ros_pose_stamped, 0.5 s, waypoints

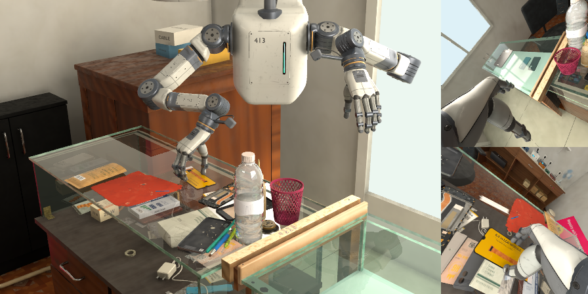R 364 -230 15, 1 0 -100, 59 -80 0, 52, tips 15 12 125, 24 78 126, 6 81 125, -10 41 61, -21 40 55. L 451 232 214, 0 0 -100, -97 -25 0, 96, tips 15 12 123, 21 -106 124, 4 -106 125, -13 -107 122, -28 -104 102. Camera 1953 12 738, -92 -9 -37, -9 100 -3
right_pose: {position: {x: 0.3641, y: -0.2304, z: 0.0151}, orientation: {x: -0.950, y: -0.313, z: -0.005, w: 0.000}}
right_gripper: {position: 0.0523}
right_thumb: {thumb_x: 0.0147, thumb_y: 0.0124, thumb_z: 0.1246}
right_index: {index_x: 0.0236, index_y: 0.0784, index_z: 0.1256}
right_middle: {middle_x: 0.0061, middle_y: 0.0811, middle_z: 0.1253}
right_ring: {ring_x: -0.0099, ring_y: 0.0408, ring_z: 0.0610}
right_little: {little_x: -0.0212, little_y: 0.0401, little_z: 0.0554}
left_pose: {position: {x: 0.4512, y: 0.2321, z: 0.2137}, orientation: {x: 0.791, y: -0.611, z: 0.000, w: 0.002}}
left_gripper: {position: 0.0960}
left_thumb: {thumb_x: 0.0151, thumb_y: 0.0120, thumb_z: 0.1231}
left_index: {index_x: 0.0211, index_y: -0.1057, index_z: 0.1242}
left_middle: {middle_x: 0.0040, middle_y: -0.1062, middle_z: 0.1253}
left_ring: {ring_x: -0.0125, ring_y: -0.1069, ring_z: 0.1215}
left_little: {little_x: -0.0281, little_y: -0.1044, little_z: 0.1022}

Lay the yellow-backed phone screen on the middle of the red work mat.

right_pose: {position: {x: 0.3641, y: -0.2304, z: 0.0231}, orientation: {x: -0.951, y: -0.310, z: -0.002, w: 0.004}}
right_gripper: {position: 0.0376}
right_thumb: {thumb_x: 0.0150, thumb_y: 0.0162, thumb_z: 0.1244}
right_index: {index_x: 0.0239, index_y: 0.0766, index_z: 0.1252}
right_middle: {middle_x: 0.0062, middle_y: 0.0799, middle_z: 0.1252}
right_ring: {ring_x: -0.0105, ring_y: 0.0413, ring_z: 0.0605}
right_little: {little_x: -0.0209, little_y: 0.0396, little_z: 0.0558}
left_pose: {position: {x: 0.4515, y: 0.2321, z: 0.2141}, orientation: {x: 0.791, y: -0.612, z: 0.000, w: 0.002}}
